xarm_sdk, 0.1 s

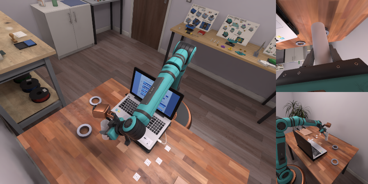R 707 -245 181, -2 -75 -66, 100 -4 1, 46. Base. Camera 1045 27 916, -66 -23 -71, -43 90 11
arm.set_servo_cartesian([707.3, -244.9, 180.9, 179.4, 48.3, 87.5])
arm.set_gripper_position(359)
base.move(0.0, 0.0, 0.0)

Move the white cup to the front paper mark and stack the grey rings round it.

arm.set_servo_cartesian([704.8, -175.5, 187.6, 179.7, 48.0, 87.5])
arm.set_gripper_position(312)
